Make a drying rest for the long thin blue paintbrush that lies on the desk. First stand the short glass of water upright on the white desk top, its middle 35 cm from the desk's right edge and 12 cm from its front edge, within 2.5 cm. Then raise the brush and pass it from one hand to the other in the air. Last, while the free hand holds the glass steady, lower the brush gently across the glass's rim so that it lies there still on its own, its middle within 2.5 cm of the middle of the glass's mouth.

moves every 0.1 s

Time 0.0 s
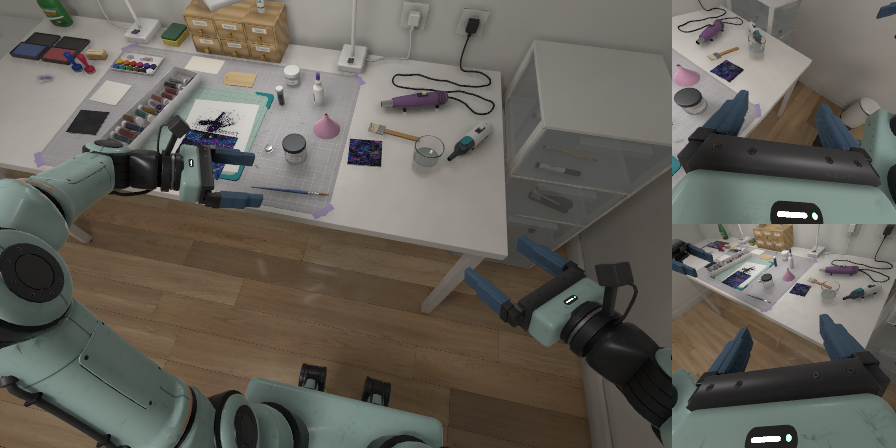C562 R556618301457542580587497549094e553561192 L457629345587545521527494404094e423565270

hold
R500496501 L500497501
R500488502e498491502 L500488502e501489501
R501478502501500500500e496482503 L501478503501500500500e501478502
R501471503e494474504 L501470503e501468504
R501471503e493473504 L501471503e501464505
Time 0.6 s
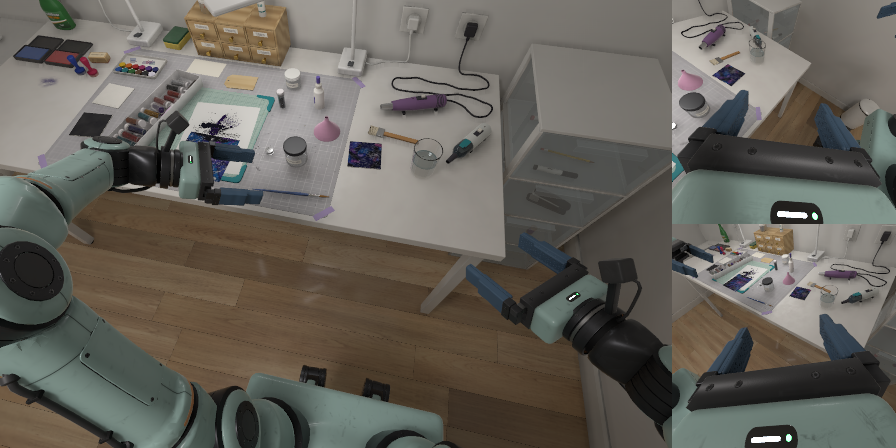C562 R556617302457541580587496549094e552562193 L458627346587544522527495404094e424565271

R500476501e492475504 L500476501e501465507
R499485497499500500500e492482503 L499486497499500500500e501474505
R499495496e493490502 L499495496
hold
hold
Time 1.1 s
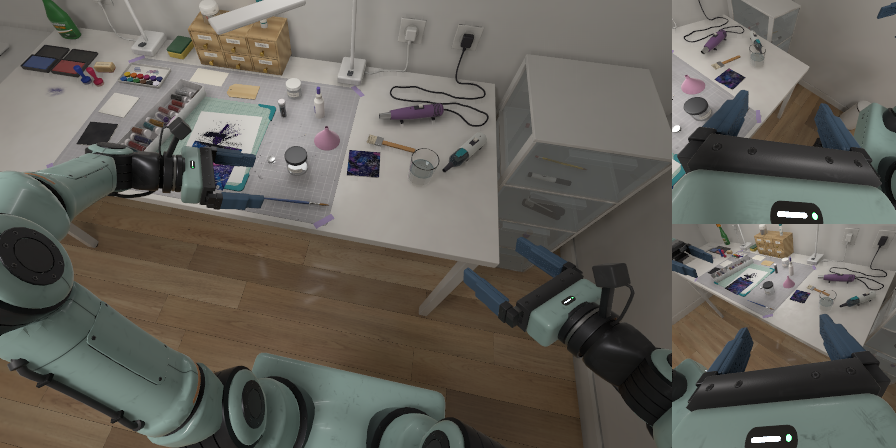C562 R556620301457542580587497548094e549563193 L457630345587545521527494404094e424563271

hold
hold
L501499502
R500500503
R500503505499501500500
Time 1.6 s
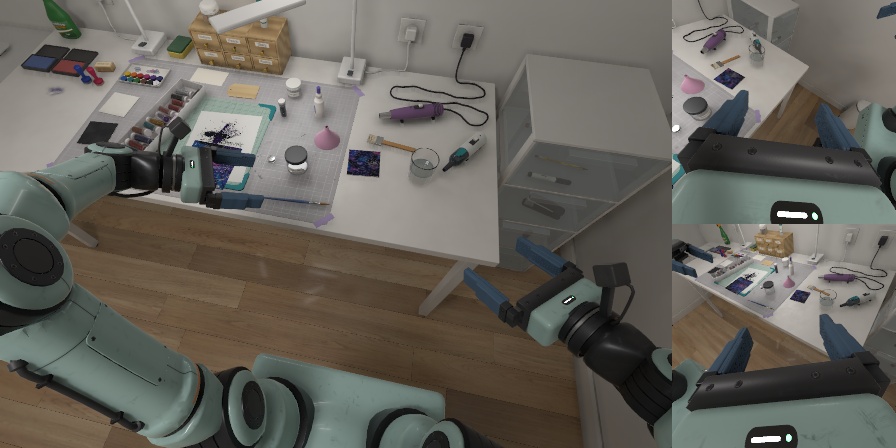C562 R556619301457542580587497549094e549563193 L457630345587545521527494404094e424563272

R500508512498502500500
R501515525496505499500
R501522539494507499500
R502529550493509499500
R501535557492510499500
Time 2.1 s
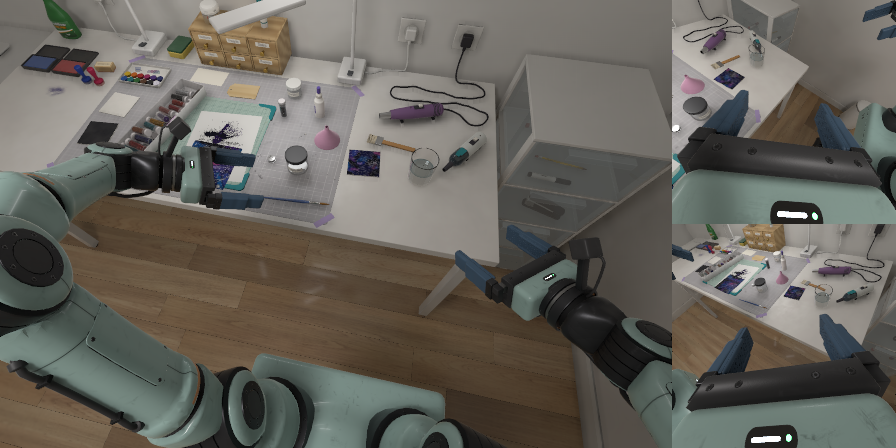C562 R556625312463547580590499543094e556560204 L457629345587545521527494404094e424563272

R502538561491511499500
R501540562490512498500
R502539563490512498500
R501539563490512498500
R502539562490512499500
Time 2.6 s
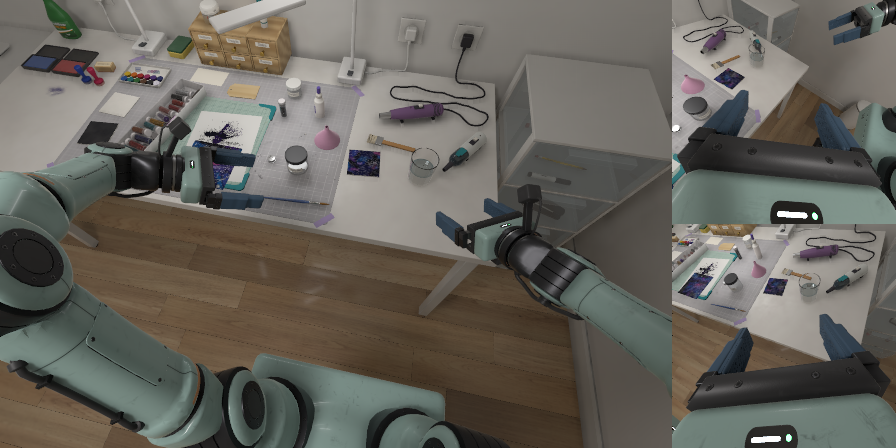C562 R557641337476558578596502528094e568559233 L457630345587545521527494404094e424563272

R501539562490512499500
R501540562490512499500
R501539562491512498500
R501538562491512498500
R502537563491512498500
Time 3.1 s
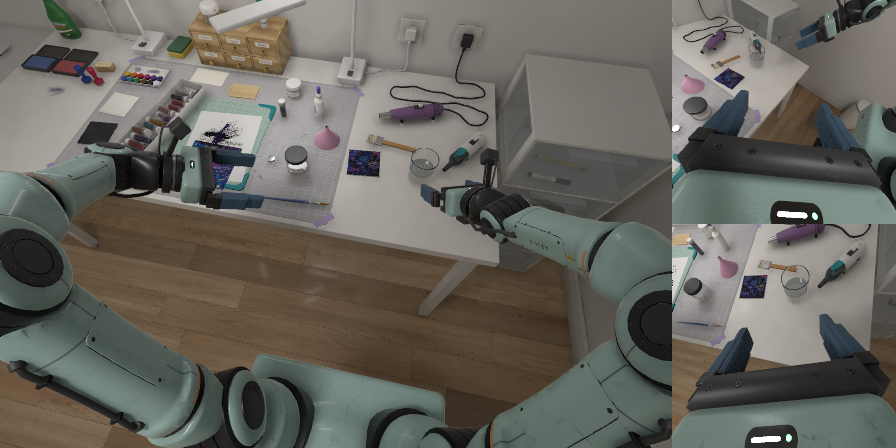C562 R557657362489569572599503512094e566566264 L457629345587545521527494404094e424563272

R502537563491512498500
R503538562491512498500
R502537560491512498500
R502534556492511498500
R501528547493510499500e493546541
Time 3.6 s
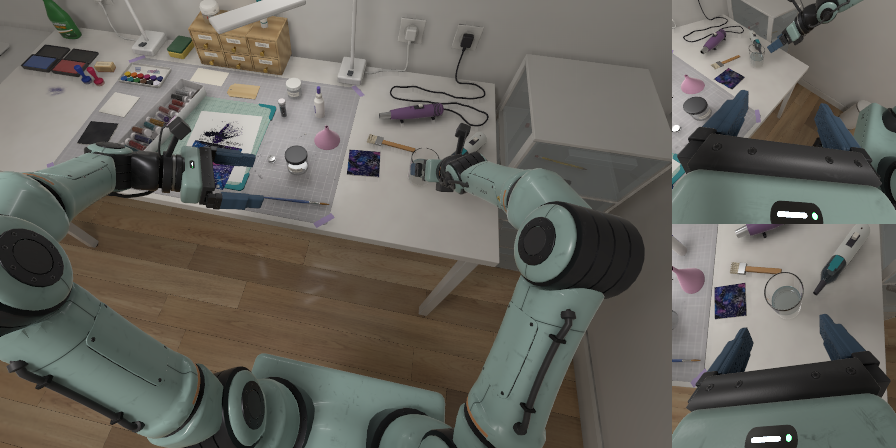C562 R557672386501578562600502496094e558582289 L457629345587545521527494404094e424563272

R502522536495507499500e499539530
R502513523497505499500e501527518
R502506513e500515510
R501502506
hold
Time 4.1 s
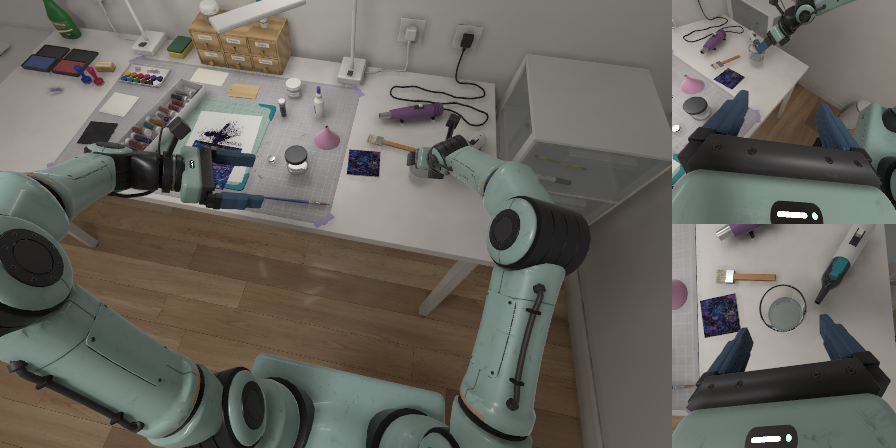C562 R557678396507581558599500489094e557593297 L457629345587545521527494404094e424563272

hold
hold
hold
R500503502
R501507505
R501514510
